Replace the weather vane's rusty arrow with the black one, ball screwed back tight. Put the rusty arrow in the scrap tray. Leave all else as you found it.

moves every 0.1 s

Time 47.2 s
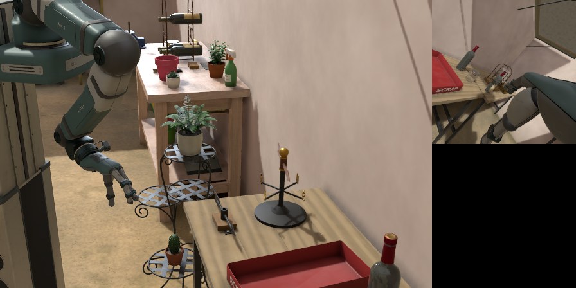C522 R441658542535588468560453435096t515488623i521606624m504606625e447562530

hold
hold
B503500498
B506500496
B508500495
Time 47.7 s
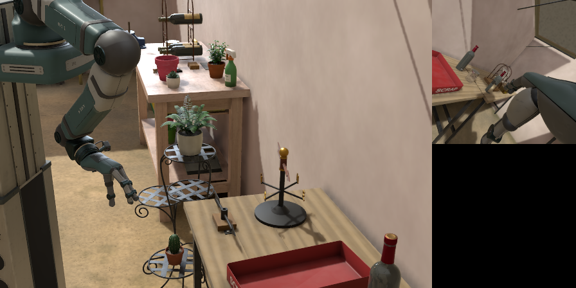C522 R442658541535588468559453435096t515488623i521606624m504606625e448562530

B509500494
B509500494
B508500494
B506500496
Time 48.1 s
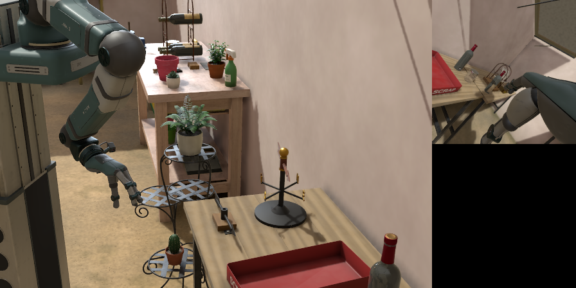C522 R445658539535588468558453434096t515488623i521606624m504606625e450562528

hold
hold
hold
hold
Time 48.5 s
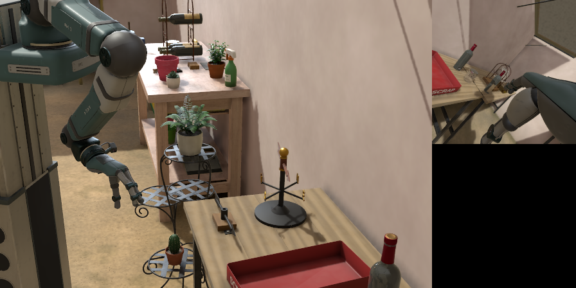C522 R445658539535588467558453434096t515488623i521606624m504606625e451562527

hold
hold
hold
hold
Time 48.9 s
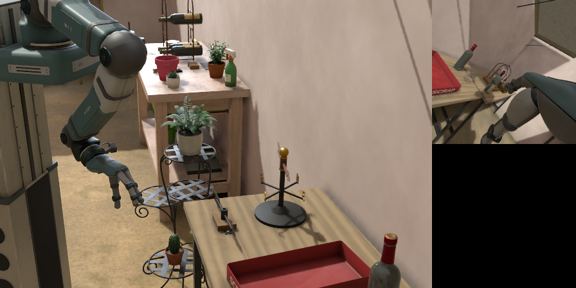C522 R445658539535588467558453434096t515488623i521606624m504606625e451562527

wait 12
Ri501500500m501500500
Ri502500500m502500500
Ri502500500
hold
hold
hold
hold
R505498504509502498500t500508501i500489501m500492500
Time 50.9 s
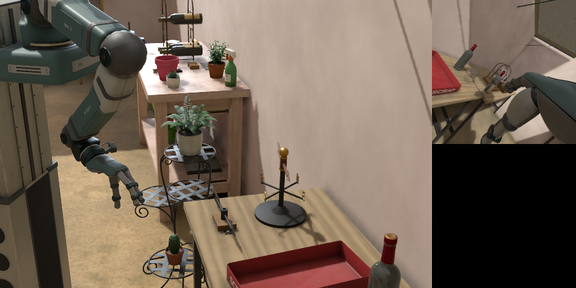C522 R445658539535588467558453434096t515488623i523605624m506606625e451562527

R511497510519504495500t500511501i500485501m500488500
R520495516530507493500t500514501i501487500m500488500
R525493522538511493500t500512500i501489500m500488500
R528492527544516495500t500511500i500495500m501488500
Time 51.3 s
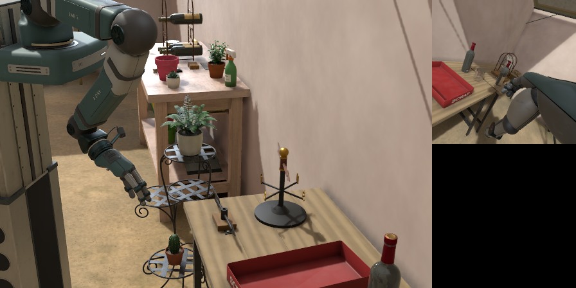C522 R451657545540591493550472418076t515501625i524590625m506594625e458548532

R528492531545520499500t500505500i500495500m501495500
R525492535544524503500t500501500i499500500
R519492540542528508500t500507500i500496500m500497500
R511492544538530514500t500502500i500499500m500497500
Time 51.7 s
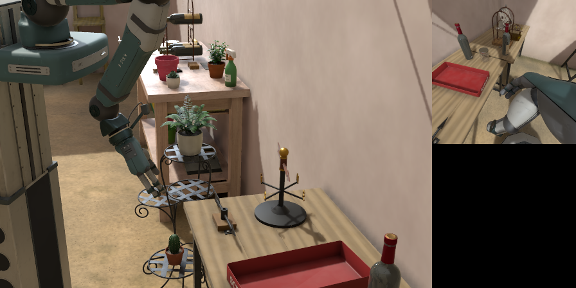C522 R463653562546580539516536408061t515509624i523584625m507586625e467524549

R505492548533531519500t500508500i500495500m500495500
R500491550525531522500t500499500i500501500m500499500
R497491548517528523500i500501500
R497493540509522520500m500501500
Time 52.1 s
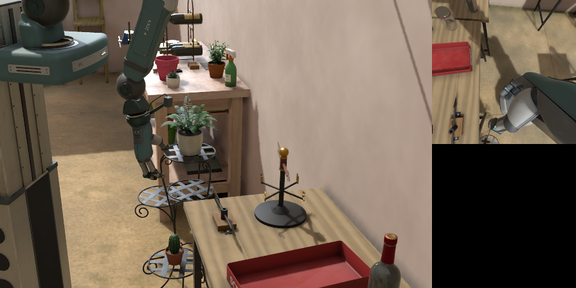C522 R464649582544575548465564432056t515512625i524583625m507582625e469506575

R498495529504516515500
R499498516501508509500
hold
R500500500500500501500
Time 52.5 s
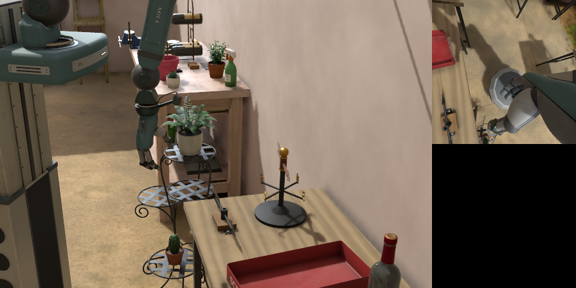C522 R463648590540580545447560440057t515511625i524583625m507583625e468502586

R500500499
hold
B500500498
B500500493
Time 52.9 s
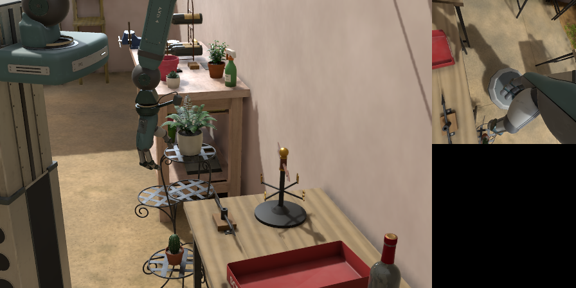C522 R463648590540580545447560440057t515511625i524583625m507583625e468501585

B500500488
B500500485
B500500485
B500500486
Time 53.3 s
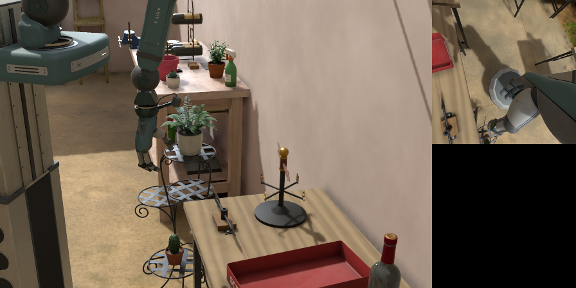C522 R463648586542580543445560442057t515511625i524583625m507583625e467501582

B500500488
B500500492
hold
hold
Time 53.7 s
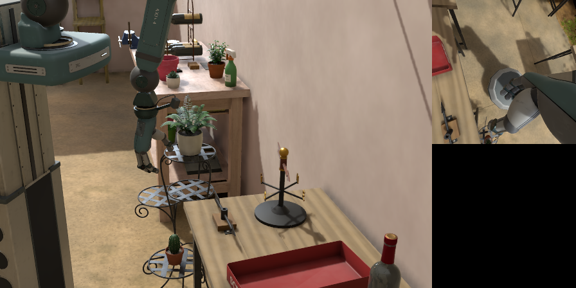C522 R463648584543580542443560444057t515511625i524583625m507583625e467502580

hold
hold
hold
hold
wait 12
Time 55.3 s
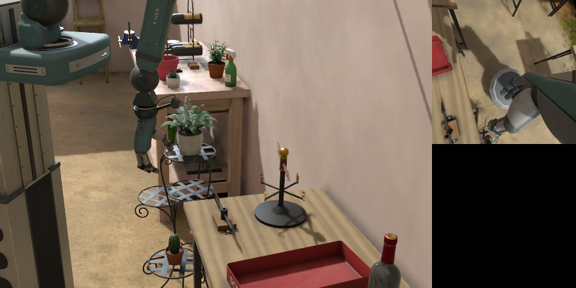C522 R463648584543580542443560444057t515511625i524583625m507583625e467502580

B495500500
B482500500
B465500500
B453500500
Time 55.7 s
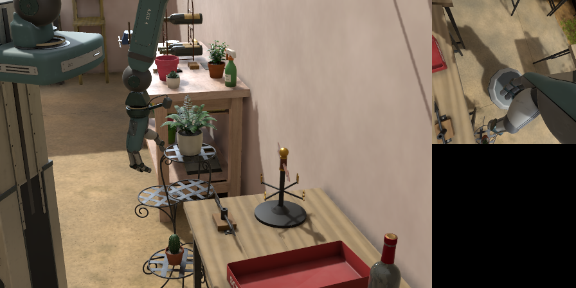C522 R457648586542580542443560444057t515511625i524583625m507583625e461502582

B448500500
B452500500
B463500500
B480500500
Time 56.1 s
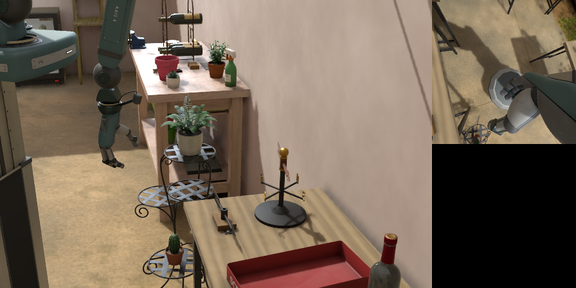C522 R436648592543580542443560444057t515511625i524583625m507583625e442502587

B494500496
B501500486
B502500472
B501500459
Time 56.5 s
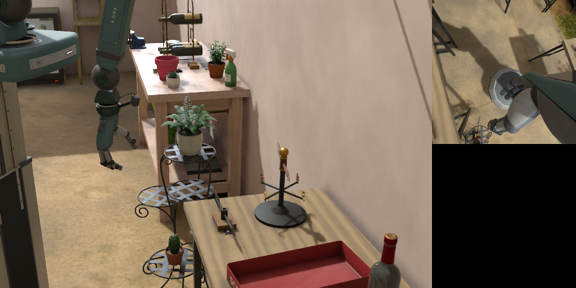C522 R436648588545580540440560447057t515511625i524583625m507583625e441502585

R498499499 B500500448
B499500438
B499500430
B500500424
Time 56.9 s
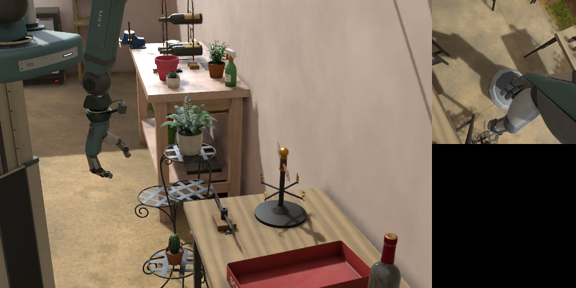C522 R432648573551580531432560458057t515511625i524583625m507583625e437501570

B500500421
R500500499 B500500420
B500500420
B500500424
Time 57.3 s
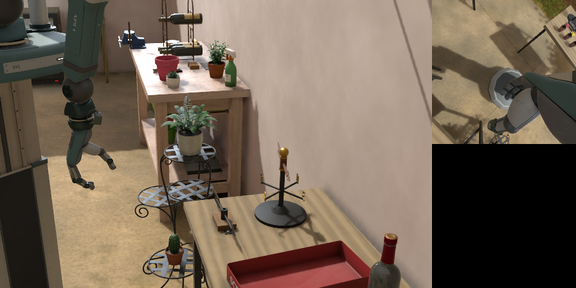C522 R424648555557580519424560475057t515511625i524583625m507583625e428501551

B500500430
B500500438
B500500447
B500500458
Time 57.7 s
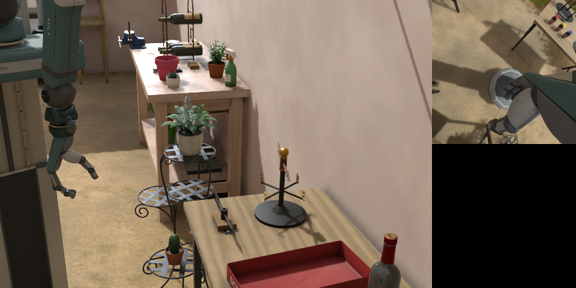C522 R416648544559580509421560488057t515511625i524583625m507583625e418501538

R500500501 B500500471
B500500484
R501500501 B501500496
B503500503
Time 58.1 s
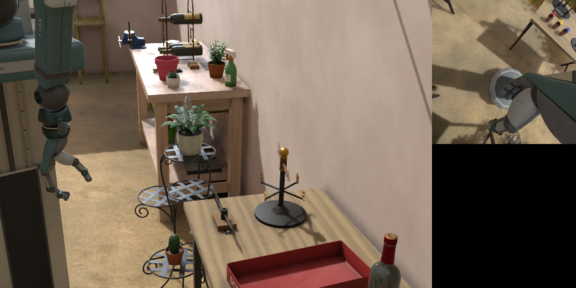C522 R414648541560580506421560492057t515511625i524583625m507583625e414501535

B506500508
B508500511
B509500512
B509500511
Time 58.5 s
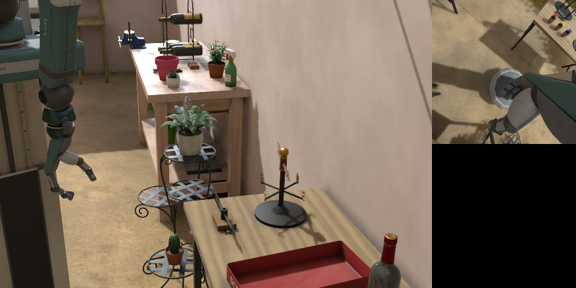C522 R416648541560580508421560489057t515511625i524583625m507583625e418501534

B508500509
B506500506
B497500498
B489500493
